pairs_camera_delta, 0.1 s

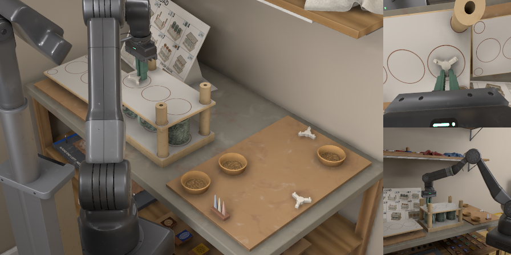R -162 -172 1914, -1 81 58, -65 -44 61, 9. Base. Camera 1142, 1 -81 -58

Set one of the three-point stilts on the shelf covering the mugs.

position x=+0 y=+1 z=+1 rotation rx=+0.0 ry=+0.0 rz=+0.1 grip=+14 | base forward=+0 left=+0 turn_left=+0.0
